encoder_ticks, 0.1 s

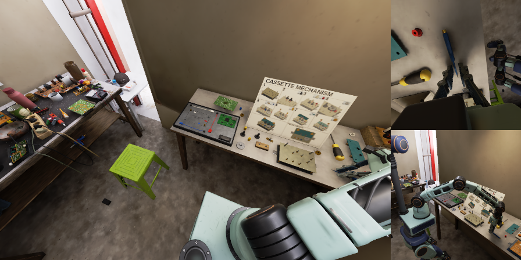R joints 47 59 -4 66 15 61 38, 458 -434 823, 7 17 -98, -99 9 -5, 19. Torso joints 335. Base. Camera -14 165 1462, 56 22 -80, 37 -93 0
2586,2717,1999,2796,2214,2745,2475,19,335,0,0,2048

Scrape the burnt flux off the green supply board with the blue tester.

2596,2730,2020,2801,2204,2724,2483,0,334,0,0,2048
